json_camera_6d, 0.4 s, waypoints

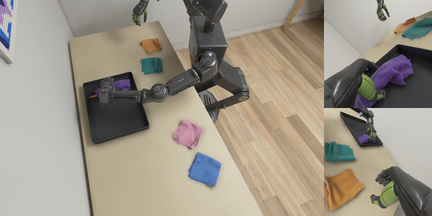R -145 -621 1419, 0 53 85, -68 62 -39, 41, tips 15 19 124, 21 75 125, 4 75 125, -12 76 122, -28 78 109. L -323 -133 1284, -7 19 98, 16 97 -17, 45, tips 15 -15 123, 21 -75 125, 4 -75 125, -13 -76 122, -28 -78 109. Base. Camera 1835, 0 -52 -85
{"right": {"position": [-0.145, -0.621, 1.419], "rotation": [0.730, 0.579, -0.363, -0.683, 0.620, -0.386], "gripper": 0.041, "thumb": [0.015, 0.019, 0.124], "index": [0.021, 0.075, 0.125], "middle": [0.004, 0.075, 0.125], "ring": [-0.012, 0.076, 0.122], "little": [-0.028, 0.078, 0.109]}, "left": {"position": [-0.323, -0.133, 1.284], "rotation": [0.985, -0.143, 0.093, 0.157, 0.972, -0.173], "gripper": 0.045, "thumb": [0.015, -0.015, 0.123], "index": [0.021, -0.075, 0.125], "middle": [0.004, -0.075, 0.125], "ring": [-0.013, -0.076, 0.122], "little": [-0.028, -0.078, 0.109]}, "base": [0.000, 0.000, 0.000]}

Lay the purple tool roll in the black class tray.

{"right": {"position": [-0.145, -0.620, 1.419], "rotation": [0.730, 0.579, -0.363, -0.683, 0.620, -0.386], "gripper": 0.041, "thumb": [0.015, 0.019, 0.124], "index": [0.021, 0.075, 0.125], "middle": [0.004, 0.075, 0.125], "ring": [-0.012, 0.076, 0.122], "little": [-0.028, 0.078, 0.109]}, "left": {"position": [-0.323, -0.131, 1.281], "rotation": [0.985, -0.144, 0.093, 0.161, 0.961, -0.224], "gripper": 0.063, "thumb": [0.015, -0.003, 0.123], "index": [0.021, -0.081, 0.125], "middle": [0.004, -0.081, 0.125], "ring": [-0.013, -0.082, 0.122], "little": [-0.028, -0.084, 0.109]}, "base": [0.000, 0.000, 0.000]}
